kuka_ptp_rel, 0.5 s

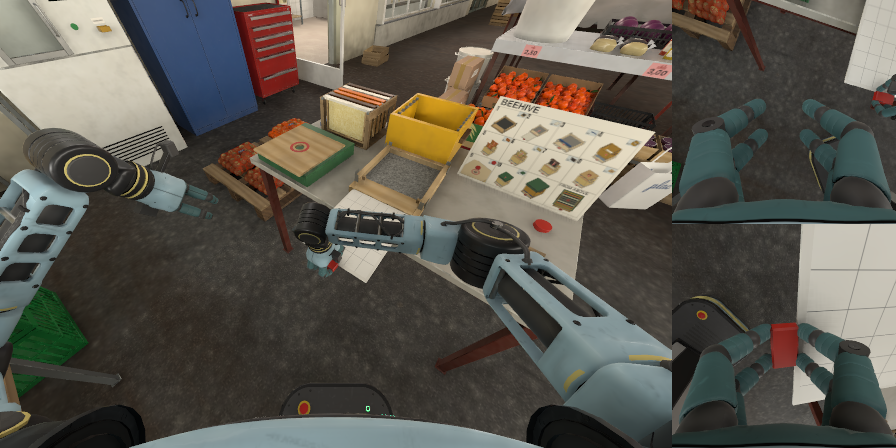R joints 69 8 -90 84 58 -88 113, 455 25 789, 17 -10 -98, 80 -57 20, 22, tips 19 -18 130, 19 20 131, -19 20 131, -19 -18 130. L joints 22 60 -4 121 68 -91 102, 490 312 987, 48 -18 -86, -34 -94 0, 36, tips 19 26 131, 19 -26 131, -19 -26 131, -19 26 131. Torso joints 655. Base. Head 0 50. Camera 128 4 1351, 64 0 -77, 0 -100 0

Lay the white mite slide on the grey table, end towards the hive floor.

R: PTP_REL {A1 1.91, A2 1.58, A3 3.06, A4 -17.10, A5 2.88, A6 5.71, A7 -18.10}
R: GRIP(7.0)
L: PTP_REL {A1 -0.20, A2 0.09, A3 0.23, A4 0.07, A5 0.10, A6 0.04, A7 -0.03}
L: GRIP(36.1)
